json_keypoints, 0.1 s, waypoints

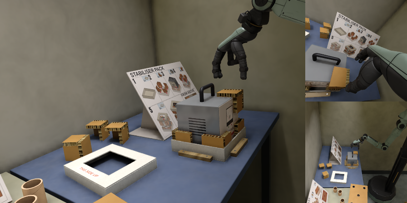R 637 98 236, -1 7 -100, 100 -2 -1, 95, tips 20 -1 149, 30 113 150, 8 113 150, -13 48 79. Base. Camera 58 786 354, 83 -51 -22, -54 -84 -10
{"arm": {"points": [637.4, 89.8, 355.5, 579.3, 99.7, 236.2, 694.2, 97.3, 235.4], "thumb": [19.6, -1.1, 148.8], "index": [30.4, 112.9, 150.0], "middle": [8.2, 113.0, 149.7], "ring": [-13.2, 48.5, 79.3]}, "base": [0.0, 0.0, 0.000]}

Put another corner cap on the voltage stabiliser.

{"arm": {"points": [643.6, 80.5, 367.3, 587.1, 101.6, 248.6, 700.2, 81.2, 246.9], "thumb": [19.7, -1.0, 148.8], "index": [30.3, 112.5, 149.9], "middle": [8.1, 112.7, 149.8], "ring": [-13.2, 48.3, 78.8]}, "base": [0.2, 0.0, 0.000]}
